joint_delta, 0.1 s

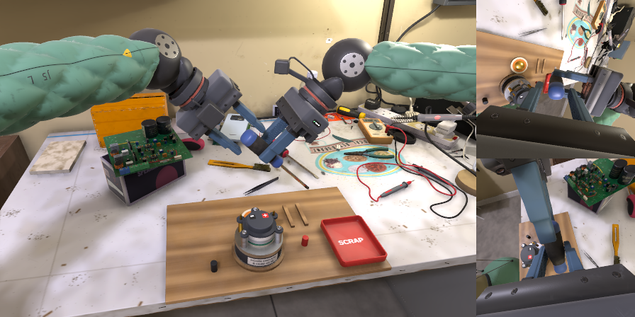R joints 110 64 -104 112 118 -52 -28, 754 -244 936, 24 63 -74, 93 -36 -1, 33. L joints 107 18 -101 86 -37 56 32, 766 -212 969, -26 -66 -71, -25 -66 71, 50. Torso joints 453. Camera 342 65 1261, 71 -43 -56, -52 -86 1

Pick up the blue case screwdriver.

R501500500500499500501467 L495493497503495488504500
